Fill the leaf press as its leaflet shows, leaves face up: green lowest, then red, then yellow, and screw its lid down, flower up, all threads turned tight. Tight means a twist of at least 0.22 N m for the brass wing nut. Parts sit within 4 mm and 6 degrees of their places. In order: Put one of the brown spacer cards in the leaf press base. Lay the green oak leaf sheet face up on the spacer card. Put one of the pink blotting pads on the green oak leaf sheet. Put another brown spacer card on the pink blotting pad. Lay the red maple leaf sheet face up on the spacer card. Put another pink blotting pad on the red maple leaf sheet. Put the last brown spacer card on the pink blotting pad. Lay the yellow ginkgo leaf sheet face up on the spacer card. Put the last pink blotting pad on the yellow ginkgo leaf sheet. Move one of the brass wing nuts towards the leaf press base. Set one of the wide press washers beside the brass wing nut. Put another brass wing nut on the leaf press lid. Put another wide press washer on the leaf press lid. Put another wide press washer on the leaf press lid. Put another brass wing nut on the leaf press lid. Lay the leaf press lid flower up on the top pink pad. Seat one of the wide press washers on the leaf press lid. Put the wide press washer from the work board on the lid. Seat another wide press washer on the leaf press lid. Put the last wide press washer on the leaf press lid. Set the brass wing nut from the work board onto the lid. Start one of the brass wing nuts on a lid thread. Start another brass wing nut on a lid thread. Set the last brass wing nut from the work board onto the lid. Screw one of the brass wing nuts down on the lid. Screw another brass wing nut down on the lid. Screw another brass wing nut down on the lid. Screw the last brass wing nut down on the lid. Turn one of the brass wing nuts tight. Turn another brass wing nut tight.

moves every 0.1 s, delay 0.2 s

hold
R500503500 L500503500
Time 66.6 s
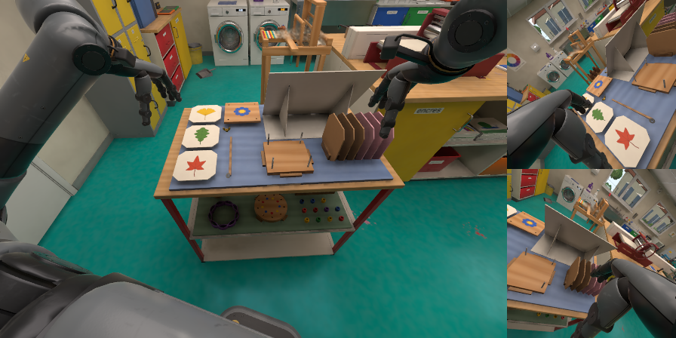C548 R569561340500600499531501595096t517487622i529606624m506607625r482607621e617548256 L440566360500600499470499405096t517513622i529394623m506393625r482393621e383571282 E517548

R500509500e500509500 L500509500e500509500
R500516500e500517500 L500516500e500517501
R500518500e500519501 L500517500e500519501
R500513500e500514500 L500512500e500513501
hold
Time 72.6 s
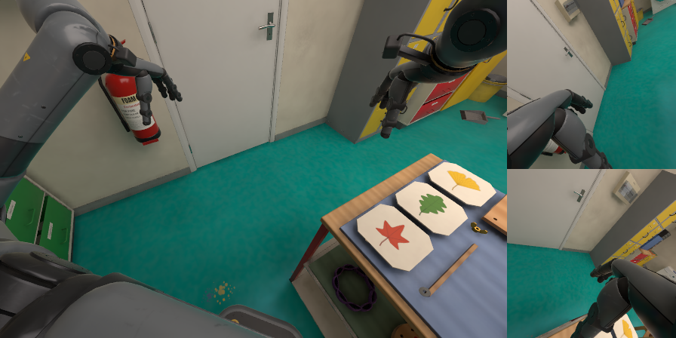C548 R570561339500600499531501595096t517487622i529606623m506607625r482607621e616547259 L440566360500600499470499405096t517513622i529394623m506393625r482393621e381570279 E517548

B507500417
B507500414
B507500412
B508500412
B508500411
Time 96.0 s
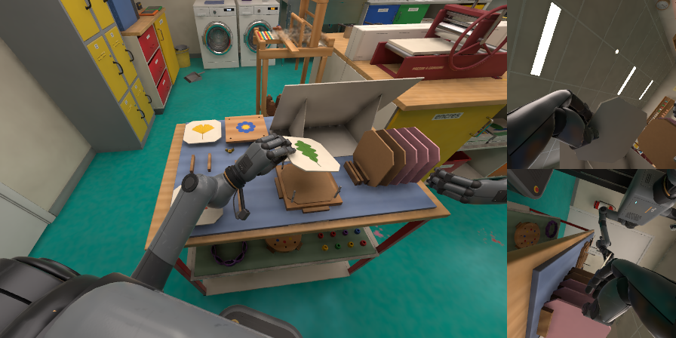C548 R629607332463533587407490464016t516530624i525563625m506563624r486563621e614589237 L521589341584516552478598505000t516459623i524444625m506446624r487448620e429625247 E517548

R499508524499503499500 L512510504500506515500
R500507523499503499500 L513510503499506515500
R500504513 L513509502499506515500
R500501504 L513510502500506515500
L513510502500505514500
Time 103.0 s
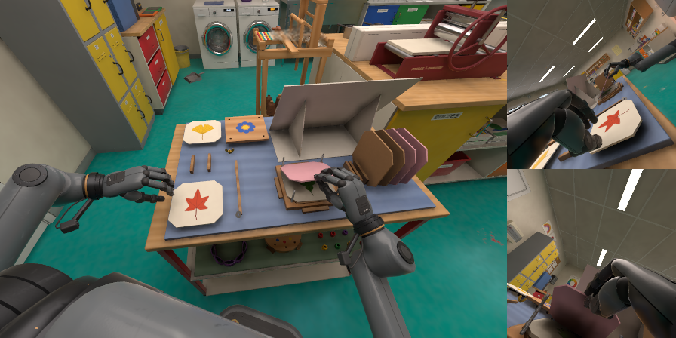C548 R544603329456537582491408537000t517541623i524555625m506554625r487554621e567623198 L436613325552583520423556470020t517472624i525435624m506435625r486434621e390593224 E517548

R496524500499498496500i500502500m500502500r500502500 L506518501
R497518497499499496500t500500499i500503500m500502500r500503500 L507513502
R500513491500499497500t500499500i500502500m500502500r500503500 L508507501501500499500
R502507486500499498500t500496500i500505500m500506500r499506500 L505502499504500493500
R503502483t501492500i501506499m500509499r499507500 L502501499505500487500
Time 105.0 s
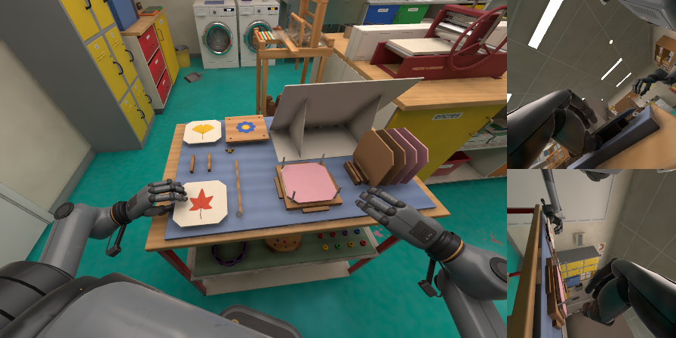C548 R571606312474544586422438508016t517531623i525563625m506563625r486563621e588610187 L445621325584544533460590483021t517472624i525435624m506435625r486434621e410611223 E517548

R528498505506496482500
R526498507507497483500
R524499510506497483500
R519501516506497483500
R515501521506497483500
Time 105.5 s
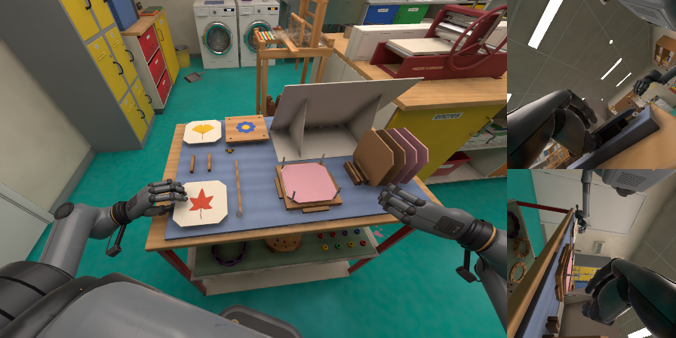C548 R586605316482540590406467496016t517531623i525563625m506563625r486563621e598606193 L445621325584544533460590483020t517472624i525435624m506435625r486434621e410611223 E517548

R511502523506496483500
R509501523505497485500
R505501515503498491500e505499515
R502500506501499496500e500501507
R500500501
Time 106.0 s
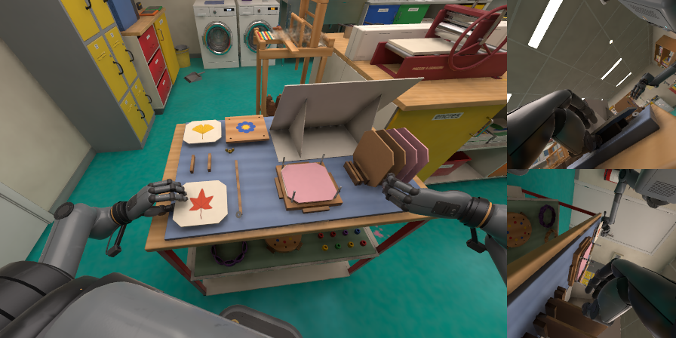C549 R594606327488535593401497488016t517531623i525563625m506563625r486563621e605603204 L445621325584544533460590483020t517472624i525435624m506435625r486434621e410611223 E517548

R500500500
hold
hold
R499503511500501499500
R499507521
R499508526
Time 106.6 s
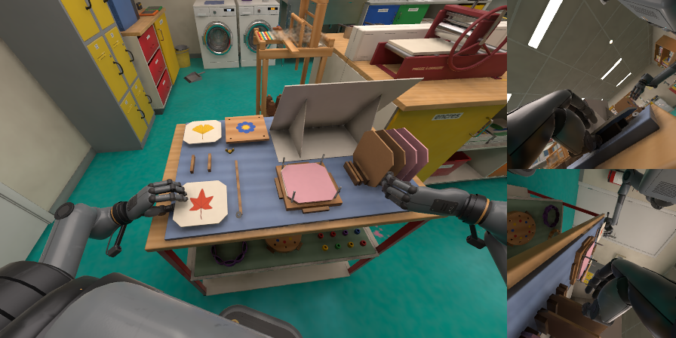C548 R594606328488535593401498487016t517531623i525563625m506563625r486563621e606603206 L445622325584544533460590483020t517472624i525435624m506435625r486434621e410611223 E517548

R499508524
R499505514500500499500
hold
hold
Rt500499501
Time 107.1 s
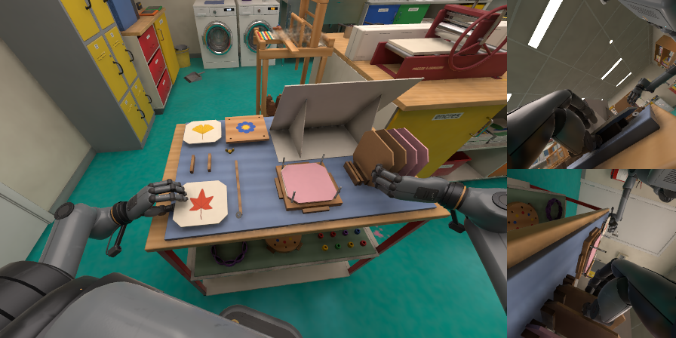C549 R594610338489535593401500488015t517531623i525563625m506563625r486563621e606604216 L445622325584544533460590483020t517472624i525435624m506435625r486434621e410611223 E517548

Rt500501501i500497500m500497500r500498500
Rt500504500i499495500m500495500r500496500
Rt500505500i499494500m500495500r500496500
Rt500505500i499494500m500495500r500495500
Rt500504500i499494500m500495500r500495500
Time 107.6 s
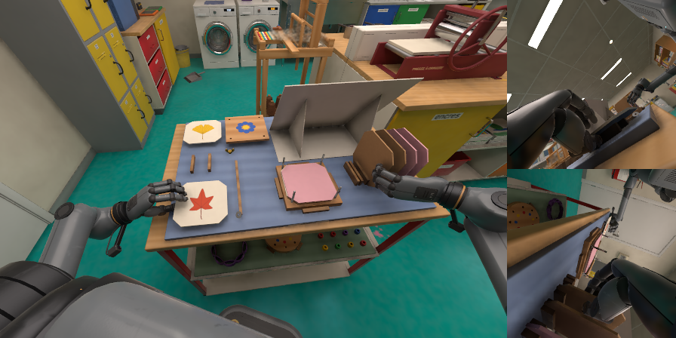C548 R594610339489535593401500488010t517533624i525560625m506560625r486561621e606604216 L445622325584544533460590483020t517472624i525435624m506435625r486434621e410611223 E517548

Rt500505500i499494500m500495500r500495500
Ri500498499m500495500r500495500
Rt501514495i499491496m500497498r501493500
Rt504528487i499484492m500494496
Rt506537479i498478489m500491494r500494497
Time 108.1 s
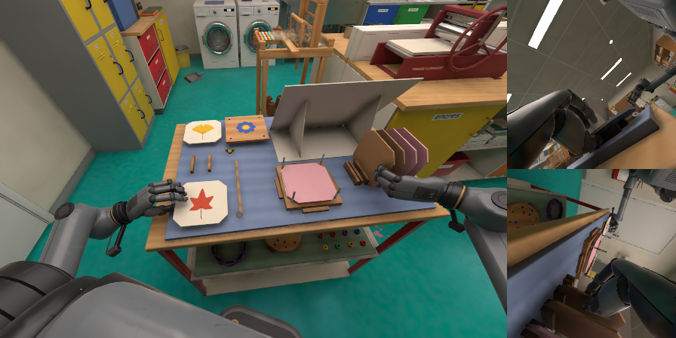C548 R594610338489535593401500488001t517537624i524555625m506554625r487554621e606604216 L445622325584544533460590483020t517472624i525435624m506435625r486434621e410611223 E517548

R500498500r501492496
R500488499t506536480i498478489m500490495
R500477498499500501500r501493497
R498472497499500504500
R496474497499500509500
R494477497499501514500
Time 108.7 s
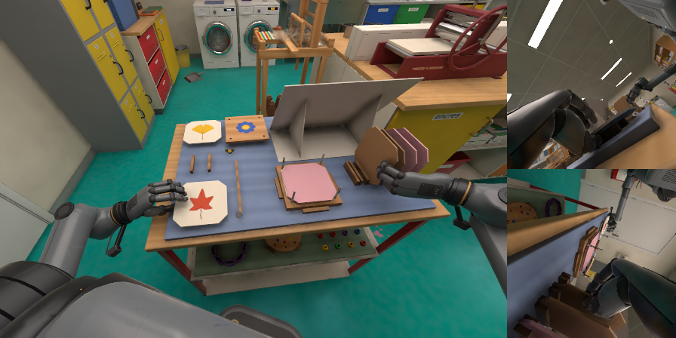C549 R594605338489536593401500488000t516539623i524554625m506554624r487553622e608602216 L445622325584544533460590483020t517472624i525435624m506435625r486434621e410611223 E517548

R493480496498501517500
R492481495497501519500
R491482494497500519500
R490484495498500519500
R489485495498501519500
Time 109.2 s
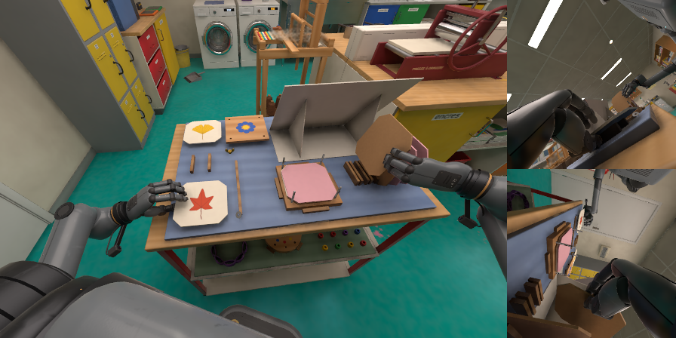C548 R590593336481535592404474490000t517540623i524554625m506553624r487552621e607603216 L445622325584544533460590483020t517472624i525435624m506435625r486434621e410611223 E517548

R487487495497501519500
R486490494497501518500
R483492494495502517500e485513493
R481495494493504517500
R478498494492504517500
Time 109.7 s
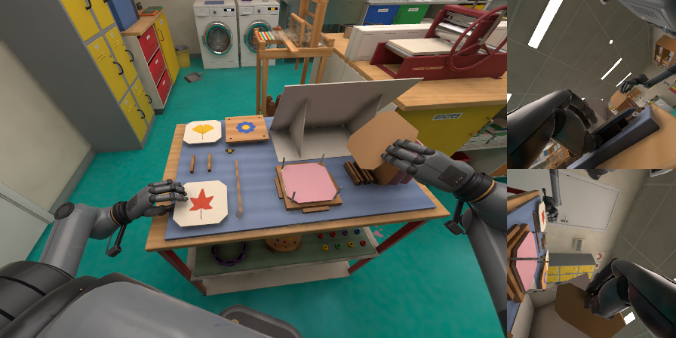C548 R583585333470532590419442494000t517540623i524554625m506553624r487552621e601608214 L445622325584544533460590483020t517472624i525435624m506435625r486434621e410611223 E517548

R476502493491504517500
R475504493491504516500
R475505494492504516500
R475505494492504516500
R475505494491504516500
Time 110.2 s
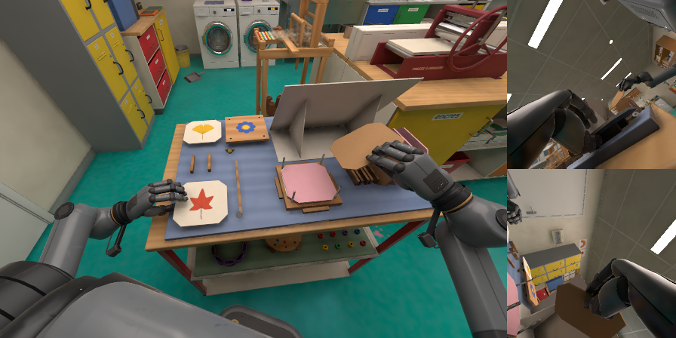C548 R571585330466536587441420510000t517540623i524554625m506553624r487552621e594613207 L445622325584544533460590483020t517472624i525435624m506435625r486434621e410611223 E517548

R475505493491503517500
R475505493492503517500
R475505494492504516500
R474506494491504516500
R474505493491504516500
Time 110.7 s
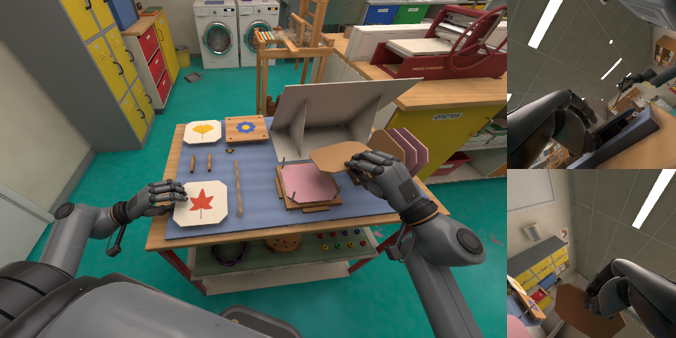C548 R557587326461538584470409528000t517540623i524554625m506553624r487552621e585617199 L445622325584544533460590483020t517472624i525435624m506435625r486434621e410611223 E517548

R477505493492503515500i498477489r501493497
R486503496495502509500
hold
hold
hold
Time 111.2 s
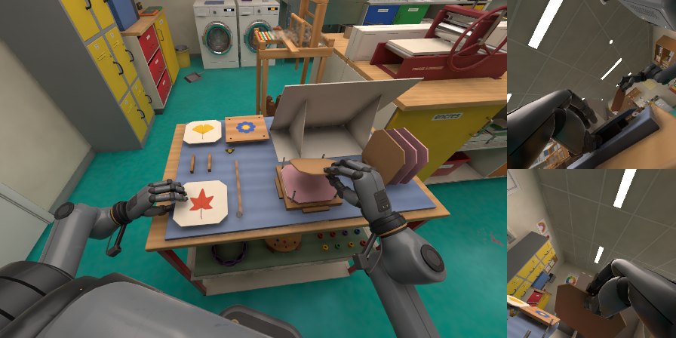C548 R545590323456539581497409542000t517540623i524554625m506553624r487551621e579618193 L445622325584544533460590483020t517472624i525435624m506435625r486434621e410611223 E517548

R497510506501498498500
R494521512501496495500
R494524514500496494500
R495523514500496495500
R496518512
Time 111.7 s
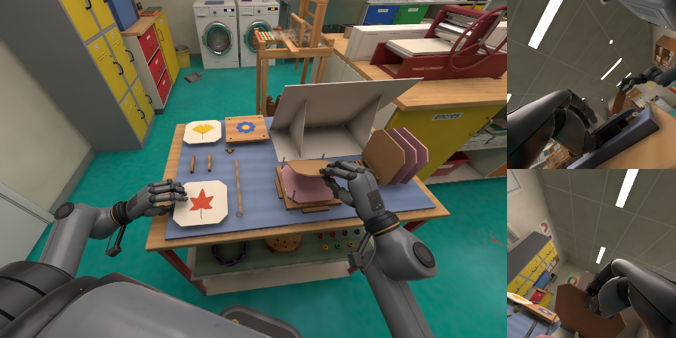C548 R544594326455540580493409541000t517540623i524554625m506553624r487551621e577619196 L445622325584544533460590483020t517472624i525435624m506435625r486434621e410611223 E517548

R498512509
R499506505500500499500t506535481i498476488m500491496
hold
hold
hold
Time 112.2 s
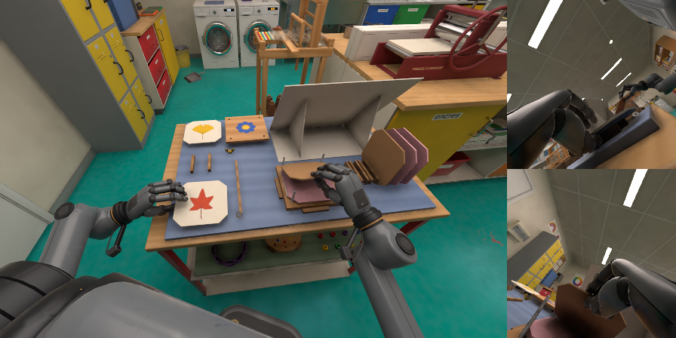C548 R542603331454542578487410541000t517540623i524554625m506553624r487551621e575621201 L445622325584544533460590483020t517472624i525435624m506435625r486434621e410611223 E517548

R498510500501500499500t504527487i498481491m500494496r500495498e487504498 Lt500497500i500502500m500503500r500503500
R497518498502499498500t501510497i499494498m500498499r500498499e480506497 Lt500495500i500504500m500505500r500505500
R497522498502498497500t500499500i500501500m500501500r500501500 Lt500495500i500504500m500505500
R497522499502498497500i500502500r500502500 Lt500495500i500504500m500505500r500505500
R497519497501499498500t500500499i500502500m500502500r500503500 Lt500495500i500504500m500505500r500505500
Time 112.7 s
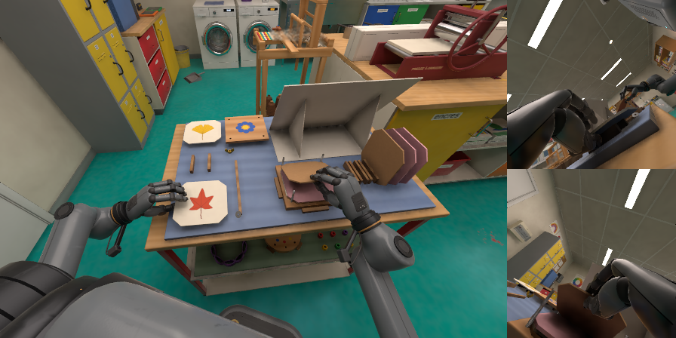C548 R542606331455541579485409539000t517539623i524554625m506553624r487551621e571623200 L445621325584544533460590484016t517469624i525436624m506437625r486437621e409611224 E517548

R499513492501499499500t500499499i500502500m500503500r500503500 L500498500t500495500i500504500m500506500r500505500
R501507487t500496500i501506500m500506500r499507500 L499486499502500498500t500495500i500505500m500506500r500505500
R503502484t500492500i501508499m500509500r499509500 L498475499503501497500t500500499i500505500m500501500r500505500
R503500483t500494500i501506499m500506500r499508500 L500469500503501497500t500501499i500505500m500500499
R503499481500500499500t500497500i500502500 L502467502503501496500t500497499i500501500m500503499r500504500e496498502
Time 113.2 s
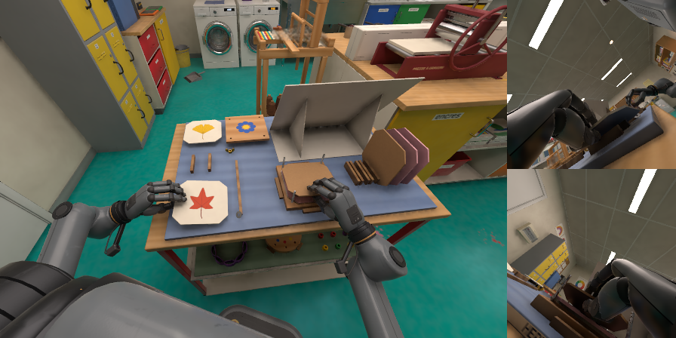C548 R542614326454540579481408536006t517535623i524558625m506557624r487555621e565623196 L445619325584542534461591484003t517463624i524443625m506444626r487444621e410611223 E517548

R507493477503498495500t500501500 L511468507504501495500t502482495i500506497m500507498r500504500e498501507
R512487475505497491500t500501500 L521470514505501494500t504469487i499513494m500510496e502507514
R518485478507495488500 L533476520505501494500t505462480i498521490m500511494r500506497e507512521
R523487483508494487500 L539483524505501494500i498521489m500512493r501507497e510514525
R530491492508494486500 L542485524505501494500t505465481i498522489e512514527
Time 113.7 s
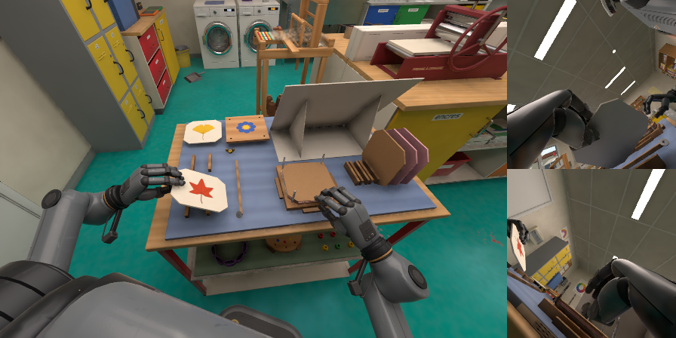C548 R545611315455541580474409532016t517530623i525563625m506563624r486563621e567619186 L450602328588533535468594492000t517461623i524444625m506447625r487449622e409612227 E517548

R536496501509494486500 L543487522505500494500e514513526
R540498505509494485500 L546488519505500494500e516513525
R541499506508494485500 L548489516504500495500e517511523
R541498506508494485500 L550490511502500497500e515509519
R540498506509494486500 L551493506501500499500e513506515
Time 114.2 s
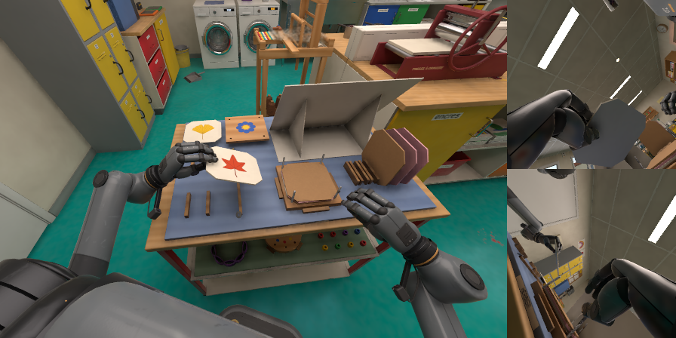C548 R562607311457540581448416513016t517530623i525563625m506563624r486563621e580615188 L473594340591520535478598501000t517460623i524445625m506447624r487450621e416619240 E517548

R540499506509494486500 L551495501e512505512
R540499506508495485500 L551495498e512504510
R540499505508495485500 L551497497e512505510
R540499505509494485500 L551497496e513504511
R540499506508494486500 L545497496e512504511
